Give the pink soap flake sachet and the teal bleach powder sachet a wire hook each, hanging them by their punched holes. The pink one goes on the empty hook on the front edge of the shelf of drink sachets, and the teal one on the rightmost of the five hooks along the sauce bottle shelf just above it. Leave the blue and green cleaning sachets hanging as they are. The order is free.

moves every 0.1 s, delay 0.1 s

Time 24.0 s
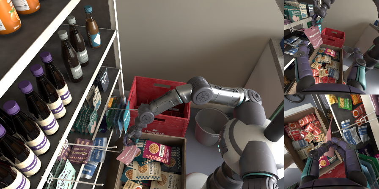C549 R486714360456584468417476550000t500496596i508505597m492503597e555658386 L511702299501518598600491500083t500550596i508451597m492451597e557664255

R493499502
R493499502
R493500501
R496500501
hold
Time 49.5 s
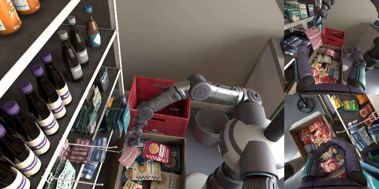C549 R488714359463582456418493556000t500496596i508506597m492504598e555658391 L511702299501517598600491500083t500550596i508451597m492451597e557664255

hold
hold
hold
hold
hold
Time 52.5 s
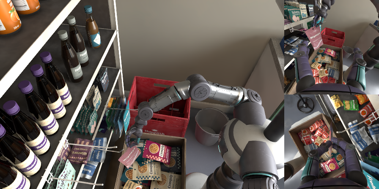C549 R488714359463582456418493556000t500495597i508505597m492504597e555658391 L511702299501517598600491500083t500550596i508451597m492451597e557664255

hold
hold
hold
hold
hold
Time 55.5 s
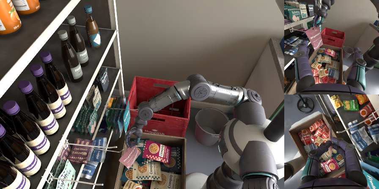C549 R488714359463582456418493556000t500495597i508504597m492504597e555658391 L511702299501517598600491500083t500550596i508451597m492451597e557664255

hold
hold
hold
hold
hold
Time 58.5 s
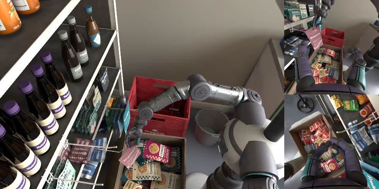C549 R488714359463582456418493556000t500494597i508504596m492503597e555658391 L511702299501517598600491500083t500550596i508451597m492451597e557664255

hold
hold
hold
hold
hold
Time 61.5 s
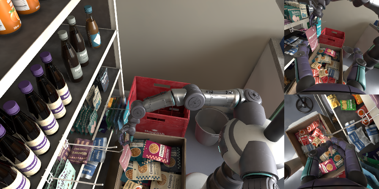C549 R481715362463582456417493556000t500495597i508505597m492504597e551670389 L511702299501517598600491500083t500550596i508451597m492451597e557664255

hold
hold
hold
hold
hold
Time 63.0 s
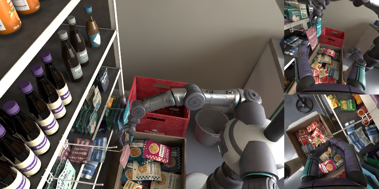C549 R481715362463582456417493556000t500494597i508502596m492501595e551670389 L511702299501517598600491500083t500550596i508451597m492451597e557664255

R498499500499502501500
R498499500499502501500
R498500500499503501500
R499500500499503500500
R499499500499502500500
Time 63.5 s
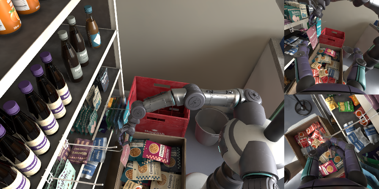C549 R480715362460580456420493560000t500493598i508503596m492498594e551670389 L511702299501517598600491500083t500550596i508451597m492451597e557664255

R498499500499502501500
hold
hold
hold
hold
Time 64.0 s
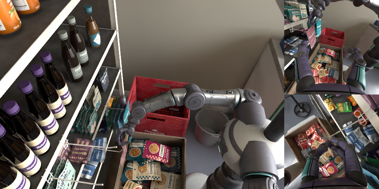C549 R479715362458579456422493562000t500493597i508505597m492500595e551670389 L511702299501517598600491500083t500550596i508451597m492451597e557664255

hold
hold
hold
hold
hold
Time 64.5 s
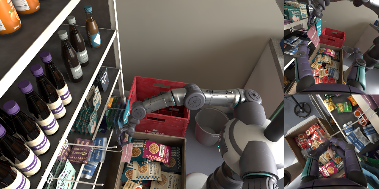C549 R479715362458579456422493562000t500492598i508503596m492498594e551670389 L511702299501517598600491500083t500550596i508451597m492451597e557664255

hold
hold
hold
hold
hold
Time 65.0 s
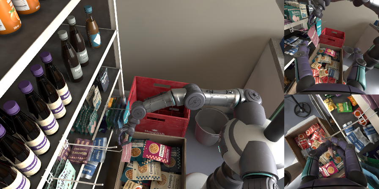C549 R479715362458579456422493562000t500494597i508505597m492500595e551670389 L511702299501517598600491500083t500550596i508451597m492451597e557664255

hold
R500503500501500501500
R500506500501500502500
R500507500501500502500
R500506501502500503500
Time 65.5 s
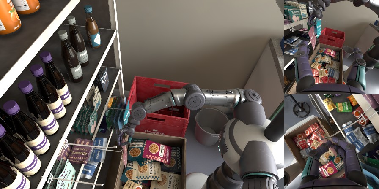C549 R479716362457579457422492562000t500495597i508506597m492502597e551670390 L511702299501517598600491500083t500550596i508451597m492451597e557664255

R500506500503500503500
R499506500503500503500
R499507500503500503500
R499507500503500503500
R499506500503499503500
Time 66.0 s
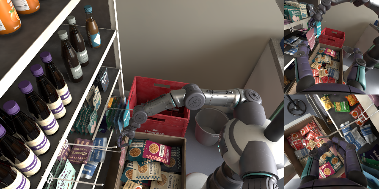C549 R479720362453579460422485561000t500497596i508507598m492504598e551670389 L511702299501517598600491500083t500550596i508451597m492451597e557664255

R499506500503499503500
R499506500503500503500
R499506500503500503500
R499505500503500503500
R499503500503500503500
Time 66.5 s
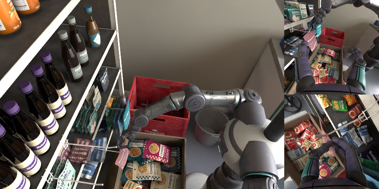C549 R478724362449578464423476559000t500496596i508506597m492504597e551671388 L511702299501517598600491500083t500550596i508451597m492451597e557664255

R498501500504500502500
R498499500504500502500
hold
R500499500501500500500
hold
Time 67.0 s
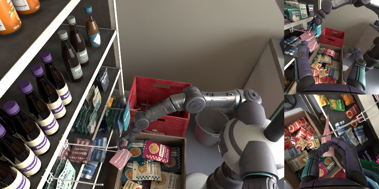C549 R477725362446578469424470558000t500495597i508506597m492504597e551671386 L511702299501517598600491500083t500550596i508451597m492451597e557664255

R501500500
hold
hold
hold
hold
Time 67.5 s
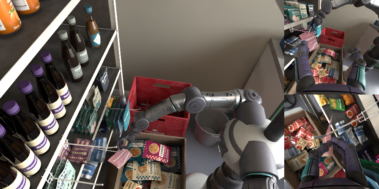C549 R477725362446578469424470558000t500496597i508505597m492504597e551671386 L511702299501517598600491500083t500550596i508451597m492451597e557664255

hold
hold
hold
hold
hold
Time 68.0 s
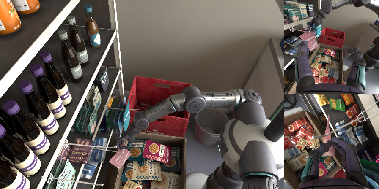C549 R477725362446578469424470558000t500497596i508506597m492506598e551671386 L511702299501517598600491500083t500550596i508451597m492451597e557664255

hold
hold
hold
hold
hold
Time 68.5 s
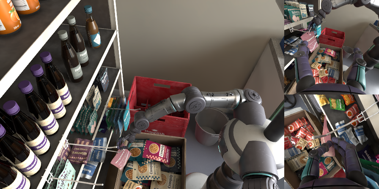C549 R477725362446578469424470558000t500496596i508506597m492505598e551671386 L511702299501517598600491500083t500550596i508451597m492451597e557664255

hold
Rt500504498i500497498m500497498
Rt500499499i500501499m500501499
Rt500492500i500507500m500508500
Rt500488500i500510500m500511500
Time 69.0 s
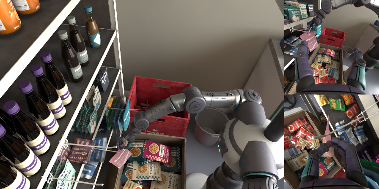C549 R477725362446578469424470558000t500496596i508506596m492504597e551671386 L511702299501517598600491500083t500550596i508451597m492451597e557664255

Rt500489500m500510500
Rt500494500
hold
hold
R501497501
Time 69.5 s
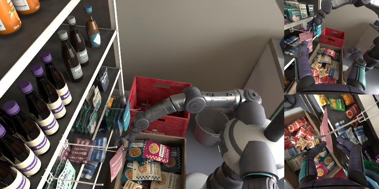C549 R477725362446578469424470558020t500484596i508515597m492515597e551671386 L511702299501517598600491500083t500550596i508451597m492451597e557664255

R503489502
R504482502
R505479503
R507479508t500502500i500498500m500498500
R509480517501498501500t500504499
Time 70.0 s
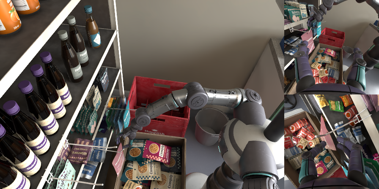C549 R479720363446578469424470558020t500484596i508516597m492515597e553664387 L511702299501517598600491500083t500550596i508451597m492451597e557664255

R510484527502497501500t500501500i500500501m500499500
R511489535503496502500t500502500i500499500m500499500
R511492540504495502500t500499500
R510494542504495502500
R509497541503496502500t500499500
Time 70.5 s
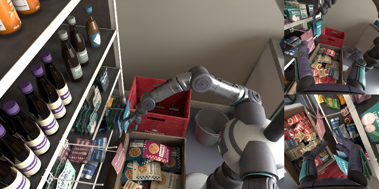C549 R484711379445578470422465551016t500486596i508514597m492513597e557654400 L511702299501517598600491500083t500550596i508451597m492451597e557664255

R507499541503496501500
R505500542503496501500
R503502542503497502500
R501504540503498501500
R500505539502497501500
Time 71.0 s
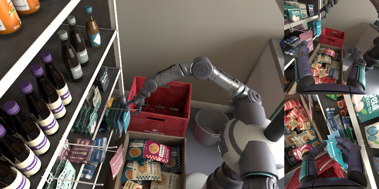C549 R487710402445578470419459543017t500486596i508514597m492513597e562655416 L511702299501517598600491500083t500550596i508451597m492451597e557664255

R500505535502497501500
R501503526
R501502517501499501500
R500501508
hold
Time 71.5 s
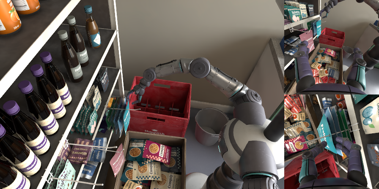C549 R487712419445578470419457539017t500486596i508514597m492513597e563661423 L511702299501517598600491500083t500550596i508451597m492451597e557664255

hold
hold
hold
hold
hold
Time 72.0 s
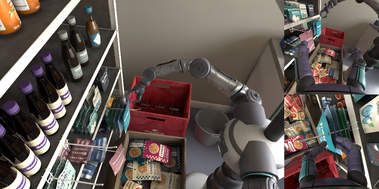C549 R487713419445578470419457539017t500486596i508514597m492513597e563662423 L511702299501517598600491500083t500550596i508451597m492451597e557664255

hold
hold
hold
hold
hold
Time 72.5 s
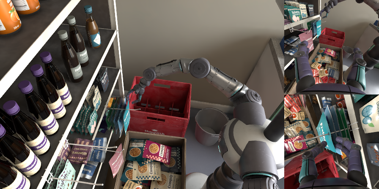C549 R487713419445578470419457539017t500486596i508514597m492513597e563662423 L511702299501518598600491500083t500550596i508451597m492451597e557664255

hold
hold
R496506500
R491512501
R490515502
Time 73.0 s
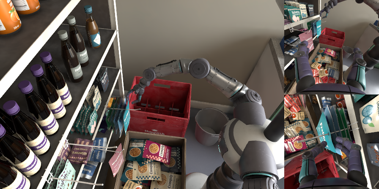C549 R487714419445578470419457539017t500486596i508514597m492513597e563663423 L511702299501517598600491500083t500550596i508451597m492451597e557664255

R492517501
R495516500
R498514501
R499512501
R499510500
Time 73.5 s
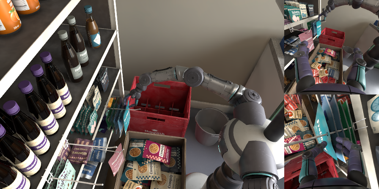C549 R483722420445578470419457539017t500486596i508514597m492513597e559673420 L511702299501518598600491500083t500550596i508451597m492451597e557664255

R499506500
hold
hold
Rt500501500i500499500m500499500
Rt500505500i500495500m500496500
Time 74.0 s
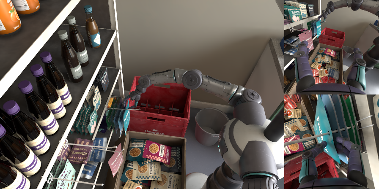C549 R482725420445578470419457539017t500486596i508514597m492513597e558676420 L511702299501518598600491500083t500550596i508451597m492451597e557664255

Rm500496500
Rt500505500i500495500m500495500
Rt500505500i500495500m500495500
Rt500505500i500495500m500495500
Rt500505500i500495500m500495500
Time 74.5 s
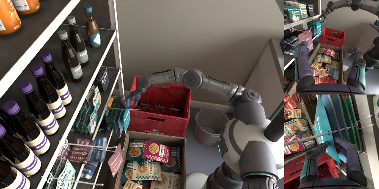C549 R482725420444578470419457539005t500492596i508508597m492508597e558676420 L511702299501517598600491500083t500550596i508451597m492451597e557664255

Rt500501500i500495500m500495500
Rt500503499i500498499m500498499
Rt500508496i500495497m500495497
Ri500496497m500496497
Rt500509496i500494498m500495498
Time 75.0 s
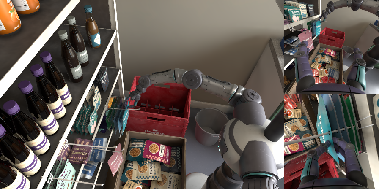C549 R482725420444578470419457539000t500493597i508505597m492505597e558676420 L511702299501518598600491500083t500550596i508451597m492451597e557664255

Rt500508497i500494498
Rt500507497m500494498
Ri500493497
hold
R501500500500500499500
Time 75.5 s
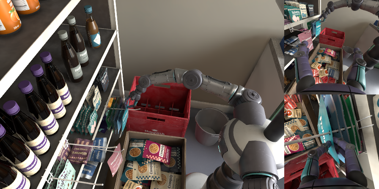C549 R482725420445578470419457539000t500495596i508505597m492505597e558676420 L511702299501518598600491500083t500550596i508451597m492451597e557664255

R505499499
R510497498500500498500
R513496497500499497500
R514496497500498497500
R514496497499498497500
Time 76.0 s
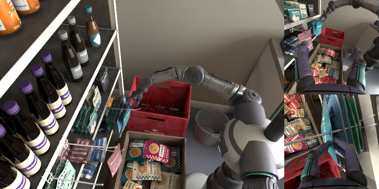C549 R486724419447579470417459538000t500495596i508505597m492505597e560671422 L511702299501517598600491500083t500550596i508451597m492451597e557664255

R515496497499499497500
R515496498500499497500
R514495497500499498500
R513494498499499498500
R511492498499498497500
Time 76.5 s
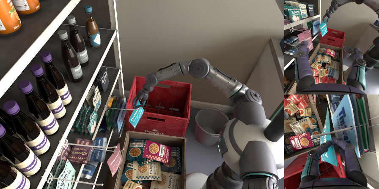C549 R494723417452582468414464536000t500495596i508504597m492504597e564663425 L511702299501517598600491500083t500550596i508451597m492451597e557664255

R511492498
R511492498500499498500
R512492498499499497500
R513492497499499497500
R513492497500499498500
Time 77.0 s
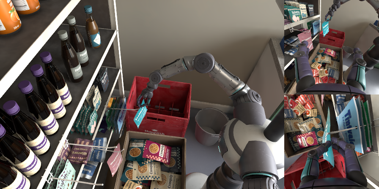C549 R500718416457584466412469535000t500494596i508504597m492504597e568657427 L511702299501517598600491500083t500550596i508451597m492451597e557664255

R512493498500499498500
R508496499
R503498499
hold
hold
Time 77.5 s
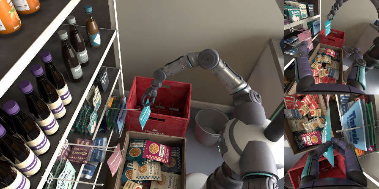C549 R505716415460585465410471534000t500494596i508504597m492504597e571653427 L511702299501518598600491500083t500550596i508451597m492451597e557664255

Rt500508496
hold
Ri500495498
hold
hold
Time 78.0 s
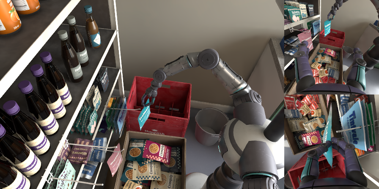C549 R505716415460585465410471534000t500494596i508504597m492504597e571653427 L511702299501517598600491500083t500550596i508451597m492451597e557664255

R502498490
R503496480499500501500t500507497m500495498
R503493472498501502500m500496498
R503493466498502503500i500496498
R501493463499502503500t500506497
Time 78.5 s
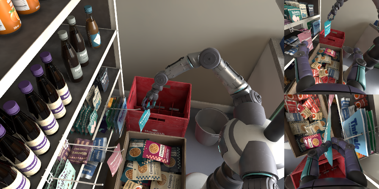C549 R506715409459584464411471534000t500494596i508504597m492504597e572650425 L511702299501517598600491500083t500550596i508451597m492451597e557664255

R499492461499502502500
R497491459498502502500
R495491458498502503500
R493491458498503503500
R492491457498503503500
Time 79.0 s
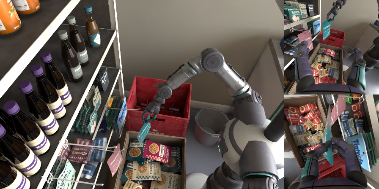C549 R505710387454581464414468538000t500495596i508505597m492504597e569643413 L511702299501518598600491500083t500550596i508451597m492451597e557664255

R493491457499503503500
R493491457499503503500
R492491457498503503500
R492491457498502503500
R493491459499502502500
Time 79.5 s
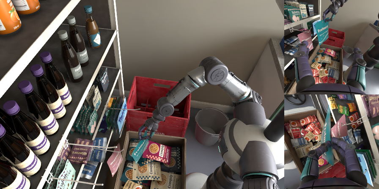C549 R501706364447577465418464544000t500494596i508505597m492504596e566640394 L511702299501518598600491500083t500550596i508451597m492451597e557664255

R493492460499503502500
R492492463498503503500
R491493467
R491494471499501502500e497511482
R492495474499502502500t500505498e492513494
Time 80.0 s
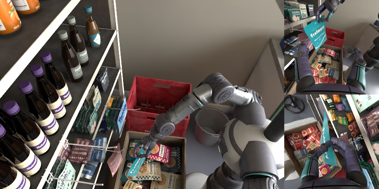C549 R497701341442574465422462549000t500495596i508504596m492505597e566643374 L511702299501517598600491500083t500550596i508451597m492451597e557664255

R493495478e491513500
R494495483499502501500e492512500
R496497491e495507500
hold
hold
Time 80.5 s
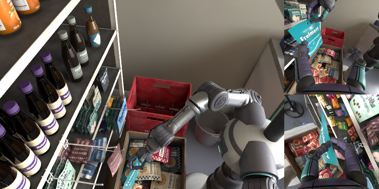C549 R493699329439572466424461552000t500495596i508503596m492505597e562650373 L511702299501517598600491500083t500550596i508451597m492451597e558664255

hold
hold
hold
hold
hold
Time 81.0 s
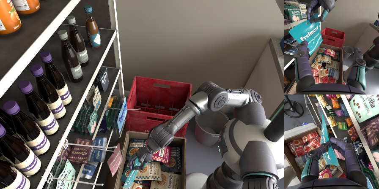C549 R493699329439572466424461552000t500495596i508503596m492505597e562650373 L511702299501517598600491500083t500550596i508451597m492451597e557664255

R500498500
R500495500e500495500 L501495500e500496500
R501490500e500489500 L501489500e500489500
R501484501e500484500 L500485500e499484500
R500479501e500480500 L500480500e500481500
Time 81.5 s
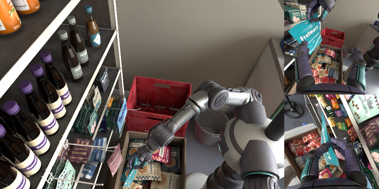C549 R493696329439572466424461552000t500496596i508503596m492505597e562647373 L512699299501517598600491500083t500550596i508451597m492451597e558662255

R500475500e501478501 L500475500e501477500
R501475500e501478501 L501474501e502477500
R501478500e501480500 L501477501e501479500
R500481500e500481500 L500482500e500482500
R500479500e500480500 L500480500e500481500
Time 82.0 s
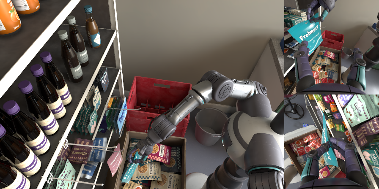C549 R493684329439572466424461552000t500496596i508502596m492505597e563636373 L512687299501518598600491500083t500550596i508451597m492451597e558650255

R500480500e500480500 L500480500e500480500
R500480500e500480500 L501480500e500480500
R500479500e500479500 L501479500e500480500
R501479500e500479500 L500479500e500479500
R501480500e500479500 L500480500e500480500
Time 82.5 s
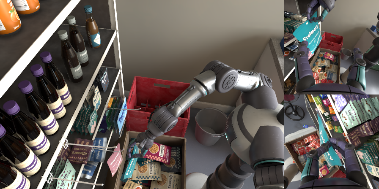C549 R492673329439572466424461552000t500496596i508502596m492505597e563624373 L511676299501517598600491500083t500550596i508451597m492451597e558639255

R500479500e500479500 L501479500e500479500
R500479500e500479500 L501479500e500479500
R501478500e500479500 L500479501e500479500
R501478501e500479501 L500479500e500479500
R500479501e500480500 L500479500e500480500
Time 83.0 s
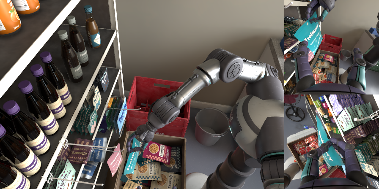C549 R493661329439572466424461552000t500495596i508503596m492505597e563613373 L511664299501517598600491500083t500550596i508451597m492451597e558627255

R500483500e500481499 L500483500e499482500
R500488500e499484499 L501489500e498485501
Re499492499 L501494500
hold
R501499500
